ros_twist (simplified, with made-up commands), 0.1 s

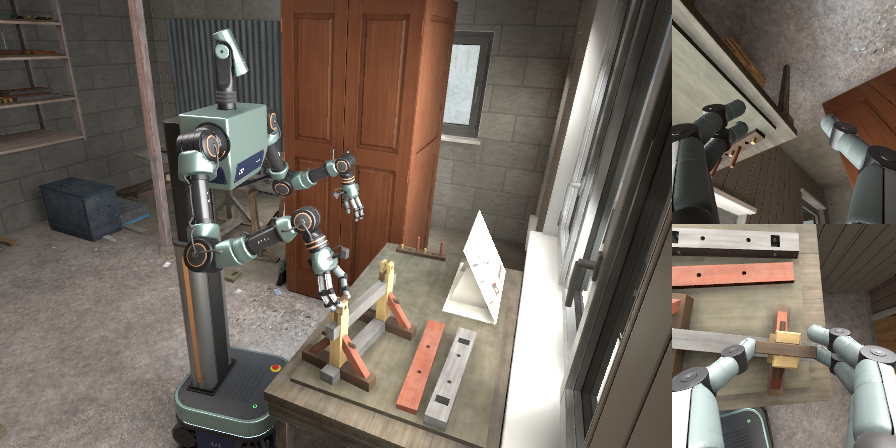R 560 -401 261, 48 -19 -86, -20 -97 10, 50, tips 0 -34 145, 12 30 146, -12 36 147. L 438 342 203, 16 10 -98, -67 74 -4, 72, tips 0 45 145, 12 -45 147, -12 -44 146. Base. Camera 770 -1371 915, -21 89 -40, 97 24 3

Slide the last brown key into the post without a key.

right_twist: {linear: {x: 0.001, y: 0.002, z: -0.067}, angular: {x: 0.00, y: 0.00, z: 0.00}}
right_gripper: {position: 0.035}
right_thumb: {thumb_x: 0.000, thumb_y: 0.000, thumb_z: 0.000}
right_index: {index_x: 0.000, index_y: 0.000, index_z: 0.000}
right_middle: {middle_x: 0.000, middle_y: 0.000, middle_z: 0.000}
left_twist: {linear: {x: 0.000, y: 0.000, z: 0.000}, angular: {x: 0.00, y: 0.00, z: 0.00}}
left_gripper: {position: 0.073}
left_thumb: {thumb_x: 0.000, thumb_y: 0.000, thumb_z: 0.000}
left_index: {index_x: 0.000, index_y: 0.000, index_z: 0.000}
left_middle: {middle_x: 0.000, middle_y: 0.000, middle_z: 0.000}
cmd_vel: {linear: {x: 0.000, y: 0.000}, angular: {z: 0.00}}
